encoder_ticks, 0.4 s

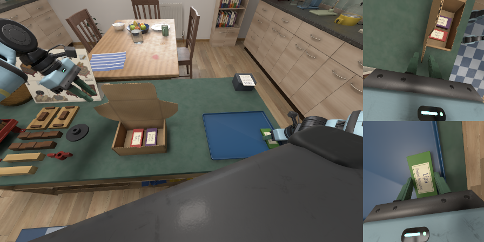R joints 88 101 -105 115 54 -34 51, 316 -559 19, 32 -9 -94, -28 -96 0, 53. L joints 110 28 -67 60 94 -97 -73, 633 194 258, -7 -34 -94, -97 26 -3, 25. Torso joints 402. Base. Head -19 54. Camera 184 -24 578, 56 -19 -81, -32 -95 0
3049,3201,852,3355,2663,1663,2624,53,3299,2368,1287,2732,3118,946,1218,25,402,0,0,2048,1832,2662

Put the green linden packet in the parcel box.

3100,3206,893,3466,2657,1531,2680,45,3300,2367,1287,2728,3117,946,1216,25,402,0,0,2048,1834,2661
